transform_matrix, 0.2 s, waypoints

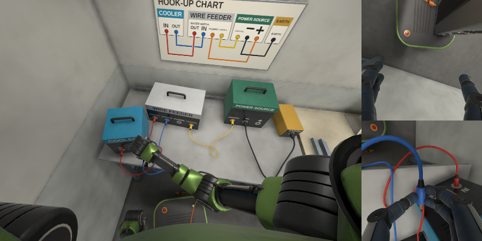R 407 166 989, 19 40 -90, 11 90 43, 9, tips 0 -14 144, 12 13 146, -12 10 146. L 36 216 751, -1 0 -100, -100 0 1, 126, tips 0 75 145, 12 -74 147, -12 -74 147. Base. Head -7 57. Camera 101 -6 1820, 54 -6 -84, -12 -99 0
right matrix: -0.976 0.110 0.190 0.407 0.179 0.898 0.401 0.166 -0.127 0.425 -0.896 0.989; gripper: 0.009; thumb: 0.000 -0.014 0.144; index: 0.012 0.013 0.146; middle: -0.012 0.010 0.146
left matrix: -0.002 -1.000 -0.015 0.036 -1.000 0.002 0.000 0.216 0.000 0.015 -1.000 0.751; gripper: 0.126; thumb: 0.000 0.075 0.145; index: 0.012 -0.074 0.147; middle: -0.012 -0.074 0.147
base: 0.000 0.000 0.000
head: -0.119 1.001

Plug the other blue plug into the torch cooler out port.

right matrix: -0.992 -0.048 0.118 0.413 0.008 0.900 0.435 0.213 -0.127 0.432 -0.893 0.951; gripper: 0.000; thumb: 0.000 0.002 0.137; index: 0.012 -0.003 0.140; middle: -0.012 -0.004 0.140
